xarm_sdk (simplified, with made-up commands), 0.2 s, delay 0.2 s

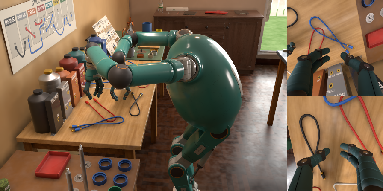R 412 60 68, 2 1 -100, 98 19 2, 26, tips 0 -22 146, 12 21 147, -12 21 147. L 497 248 171, 7 2 -100, 41 91 5, 27, tips 0 23 145, 12 -21 147, -12 -21 146. Base. Camera 18 1474 821, 16 -88 -45, -98 -17 -2
right.set_servo_cartesian([412.0, 59.9, 67.9, 179.0, -0.3, 101.2])
right.set_gripper_position(177)
right.move_thumb(0.0, -22.2, 145.8)
right.move_index(11.5, 21.3, 146.7)
right.move_middle(-11.5, 20.8, 146.8)
left.set_servo_cartesian([496.6, 247.6, 171.0, 177.1, 3.2, 155.3])
left.set_gripper_position(180)
left.move_thumb(0.0, 22.6, 145.2)
left.move_index(11.5, -21.3, 146.6)
left.move_middle(-11.5, -21.2, 146.3)
base.move(0.0, 0.0, 0.0)

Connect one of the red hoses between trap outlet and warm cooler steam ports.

right.set_servo_cartesian([520.3, 14.1, 99.1, 177.3, 1.0, 123.5])
right.set_gripper_position(176)
right.move_thumb(0.0, -21.7, 145.8)
right.move_index(11.5, 21.4, 147.0)
right.move_middle(-11.5, 20.5, 146.9)
left.set_servo_cartesian([496.6, 247.6, 170.8, 177.1, 3.1, 155.3])
left.set_gripper_position(178)
left.move_thumb(0.0, 22.2, 145.0)
left.move_index(11.5, -21.2, 146.6)
left.move_middle(-11.5, -21.1, 146.3)
base.move(0.0, -0.1, 0.0)
